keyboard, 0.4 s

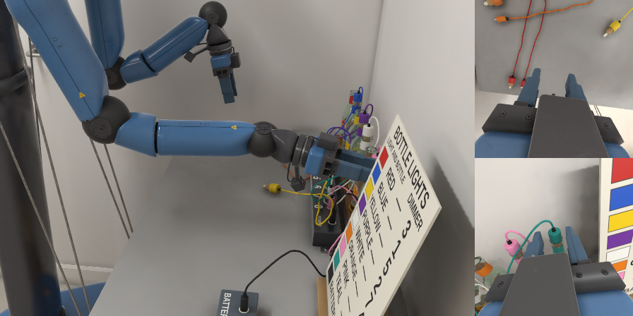R 277 460 927, 95 15 -28, -28 0 -96, 41. L -5 473 1405, 23 97 -3, -12 0 -99, 46. Base. Camera 675, 1 43 90, 100 -3 0

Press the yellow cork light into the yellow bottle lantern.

R> a83 f1 w17 i4 j12
